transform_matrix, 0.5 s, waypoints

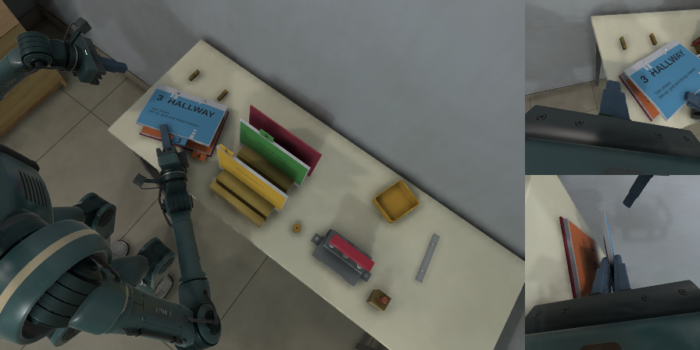R 423 -41 863, 66 75 0, 0 0 100, 7. L 481 139 923, 62 -33 -71, -47 -89 1, 0. Base. Camera 184 -458 1755, 30 14 -94, 57 -82 6
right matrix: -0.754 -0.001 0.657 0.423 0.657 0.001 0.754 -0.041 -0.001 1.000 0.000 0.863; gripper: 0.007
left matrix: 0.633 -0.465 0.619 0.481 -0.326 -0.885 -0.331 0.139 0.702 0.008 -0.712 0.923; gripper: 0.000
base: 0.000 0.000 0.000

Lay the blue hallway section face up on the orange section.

right matrix: -0.750 0.085 0.656 0.425 0.660 0.032 0.751 -0.041 0.043 0.996 -0.080 0.860; gripper: 0.033
left matrix: 0.632 -0.465 0.620 0.481 -0.326 -0.885 -0.332 0.139 0.703 0.007 -0.711 0.923
